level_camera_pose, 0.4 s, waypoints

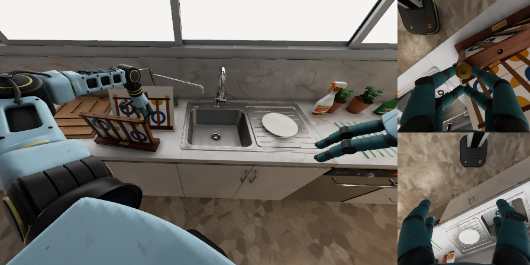R 306 227 118, 0 100 0, -85 0 52, 112, tips 19 -66 131, 19 66 131, -19 66 131, -19 -66 131. L -277 467 522, 0 100 0, -80 0 59, 22, tips 20 19 131, 19 -19 132, -19 -5 127, -19 7 127. Base. Head 32 49. Camera 1630, 0 75 66, 100 0 0
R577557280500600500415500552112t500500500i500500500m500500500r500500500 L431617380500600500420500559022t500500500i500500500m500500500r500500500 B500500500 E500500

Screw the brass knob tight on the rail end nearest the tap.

R576557280500600500415500552112 L431617380500600500432500573007t499486495i502521491m500507497r500492496
